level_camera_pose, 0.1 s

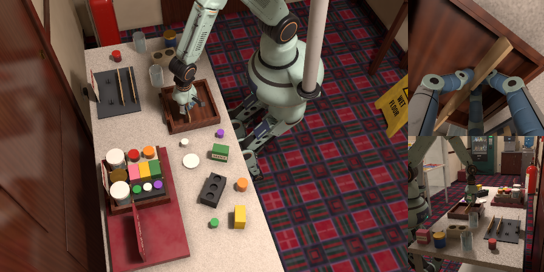R -80 1206 932, -1 100 6, -95 1 -32, 0, tips 0 -11 146, 5 4 145, -6 3 146. Base. Camera 1260, 0 83 55, 100 0 0
R480801483499600506405501468000t500500500i500500500m500500500 B500500500

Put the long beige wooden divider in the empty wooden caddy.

R480802483499600506405501468005t500513493i486491490m516491489
